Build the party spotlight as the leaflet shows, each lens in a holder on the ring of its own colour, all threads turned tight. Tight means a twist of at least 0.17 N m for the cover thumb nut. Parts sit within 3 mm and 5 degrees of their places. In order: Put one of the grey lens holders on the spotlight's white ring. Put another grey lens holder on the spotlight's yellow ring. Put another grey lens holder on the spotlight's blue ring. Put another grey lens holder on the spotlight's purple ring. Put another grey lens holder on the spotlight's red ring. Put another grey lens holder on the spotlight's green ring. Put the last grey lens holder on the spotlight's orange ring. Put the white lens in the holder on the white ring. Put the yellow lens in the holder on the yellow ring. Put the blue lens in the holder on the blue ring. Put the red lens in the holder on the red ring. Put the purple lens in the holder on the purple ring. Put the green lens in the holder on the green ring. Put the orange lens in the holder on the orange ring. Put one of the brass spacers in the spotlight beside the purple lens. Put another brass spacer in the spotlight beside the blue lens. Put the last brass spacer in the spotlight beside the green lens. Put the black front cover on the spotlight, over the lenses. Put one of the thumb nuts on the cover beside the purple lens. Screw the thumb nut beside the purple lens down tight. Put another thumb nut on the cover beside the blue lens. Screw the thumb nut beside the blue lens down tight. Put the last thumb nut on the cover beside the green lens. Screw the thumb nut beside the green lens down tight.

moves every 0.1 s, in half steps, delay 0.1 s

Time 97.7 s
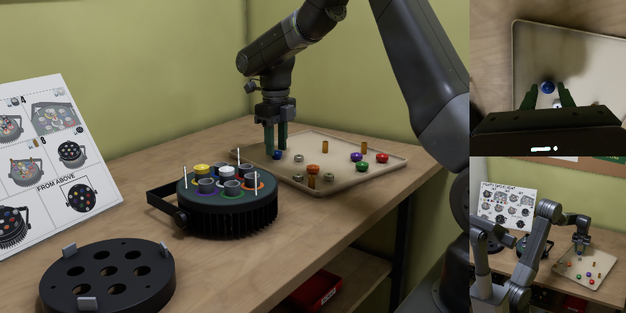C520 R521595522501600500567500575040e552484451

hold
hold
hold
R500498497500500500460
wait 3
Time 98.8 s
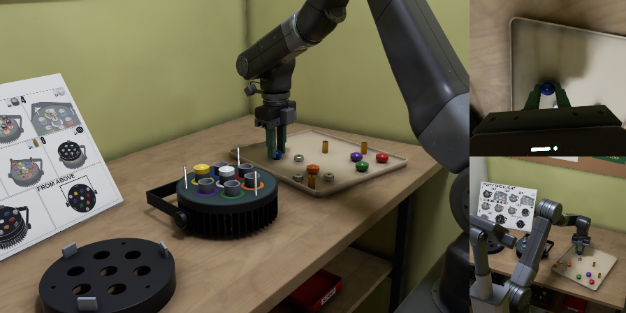C520 R521594522500600500567500575028e552484451

R496436492
R489420476500502500500
R478418454
R465432431500502500500
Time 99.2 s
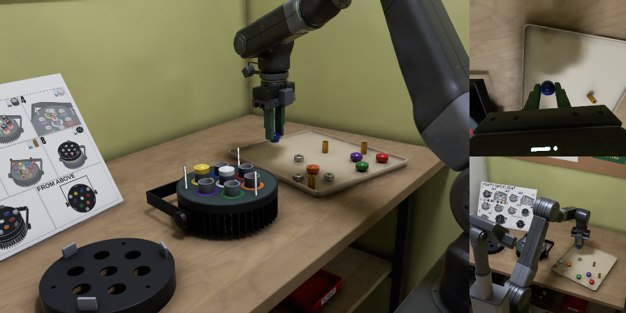C520 R519579517500600500567500574028e555478443

R456448417500504500500
R453454412500504500500
R454458410499504502500
R452466409499504502500
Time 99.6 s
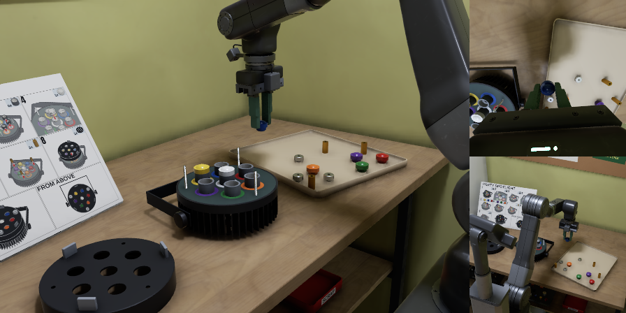C520 R508568499500600501569499572028e557471429

R451476408500504500500
R450486405498504499500
R450492405
R452496406499504502500
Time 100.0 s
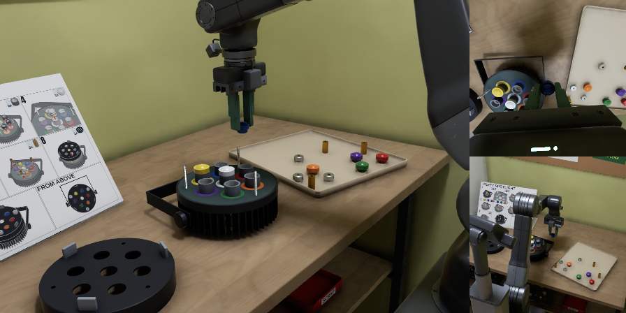C520 R497565478501600501571499570028e557468418

R457502415
R465514431499502502500
R478526454
R492540478
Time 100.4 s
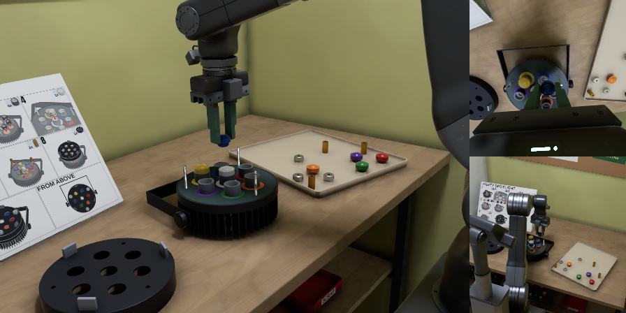C520 R489568463500600500573499569028e555467413

R499536494
R501522498
R501508498
hold
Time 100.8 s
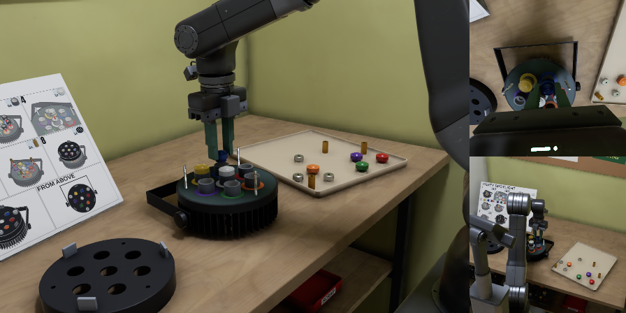C520 R489574462500600500573500569028e553468414

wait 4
R503498502
hold
hold
hold
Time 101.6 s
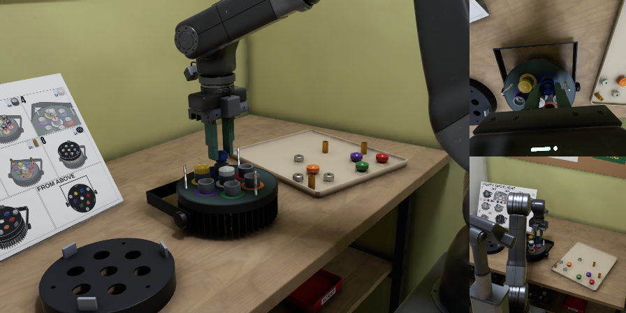C520 R489574463500600500573500569028e553468414

R501504498
R502510497
R502514497
R503514500
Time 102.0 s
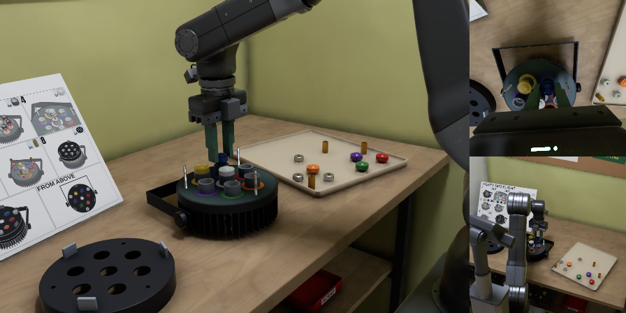C520 R489576463500600500573500569028e552469414

R503512500
R503508500
hold
hold
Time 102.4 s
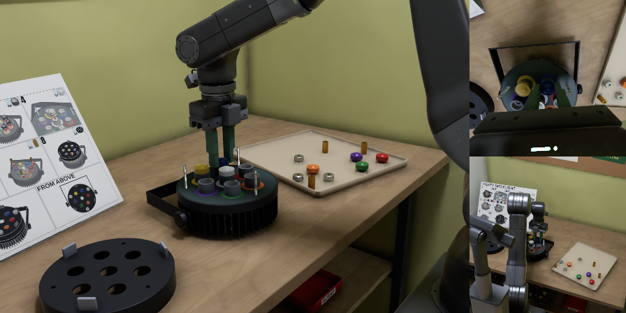C520 R489577463500600500573500569028e551469415

R501502498500502500512
hold
R501502498500500500500
hold
hold
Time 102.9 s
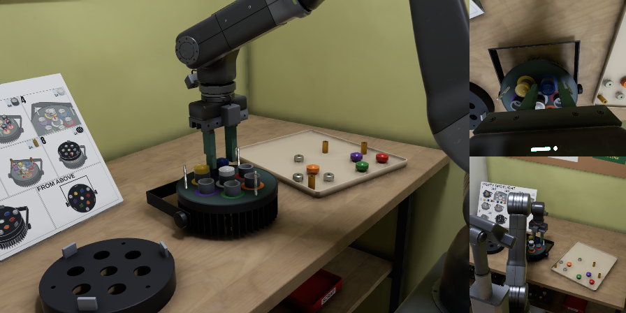C520 R489578463500600500573500568040e551469415

hold
R503484500
R503464500
R513446506
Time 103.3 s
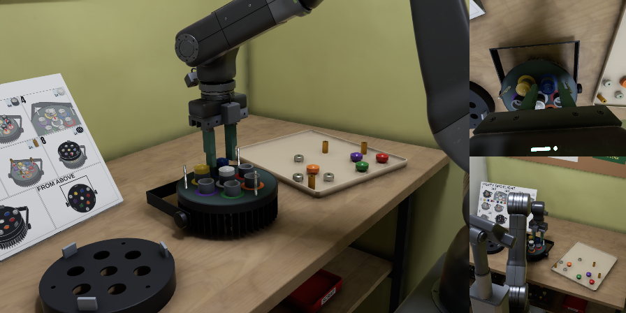C520 R489574463500600500573500568040e552468414

R534438514
R559450526500498500500
R580474538
R589494545500498500500
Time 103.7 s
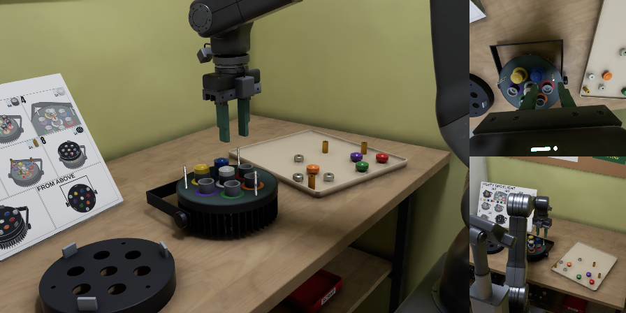C520 R501564468500600500572500569040e562465413

R592502545500498500500
R591504544501498498500
R591506544501498498500
R592512545500496500500
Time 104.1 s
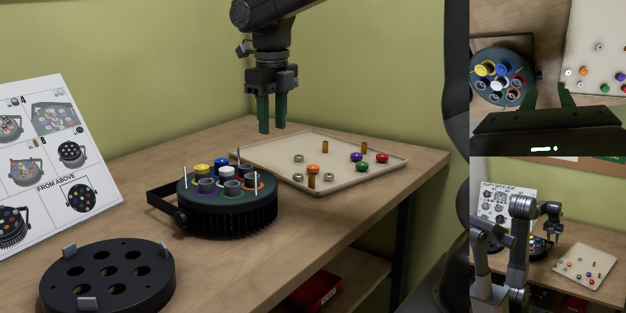C520 R520565478500600500571500570040e570463414

R592516545
R591516544501498498500
R589516542
R589518542501498498500
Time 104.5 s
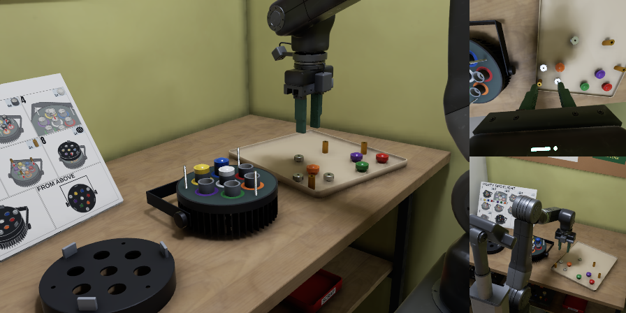C520 R540569488499600500570500572040e575463417

R591520544
R589518545501498498500
R589518545501496498500
R588520544
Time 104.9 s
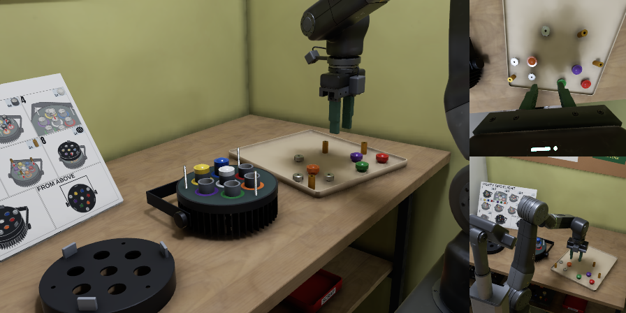C520 R560574498500600500568500573040e578464423

R588520544501498498500
R586520543501498498500
R581520539
R565526531501498498500
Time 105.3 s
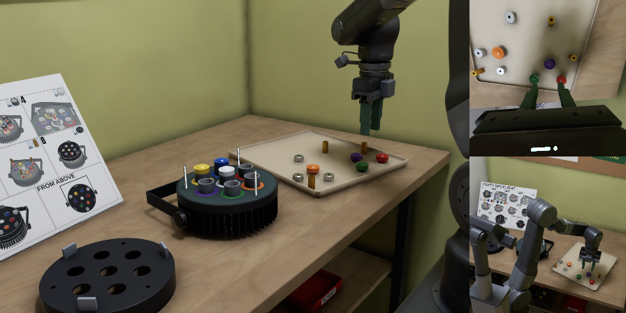C520 R579578507500600500567500574040e582466432

R539536518
R515536507
R504520501
R500506497500500500500
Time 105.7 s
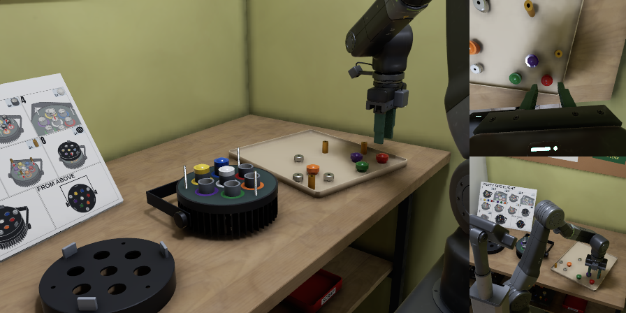C520 R584585510500600500567500575040e583468438

hold
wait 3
R498500499
R497500498
hold
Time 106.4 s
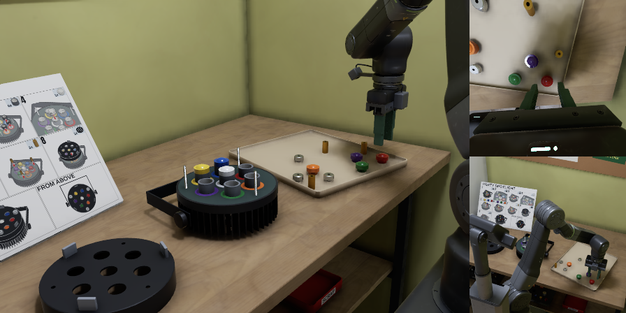C520 R584585510500600500567500574040e583468438

hold
hold
R500516497
R501532496
R501540496
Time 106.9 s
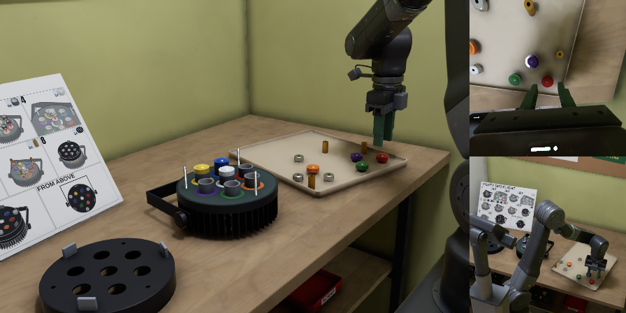C520 R584588510500600500567500574040e582469440

R501538496
R500526497
R500512497
hold
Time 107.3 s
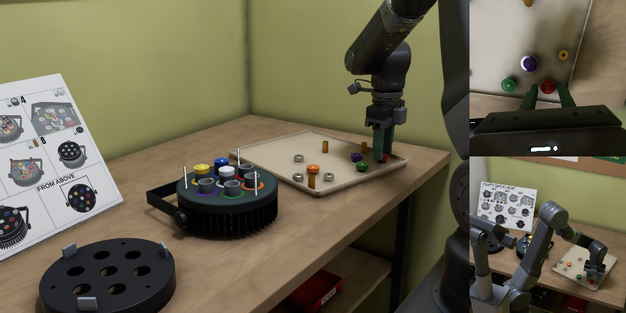C520 R584595510500600500567500574040e581471444

hold
hold
R500498497500500500460
hold
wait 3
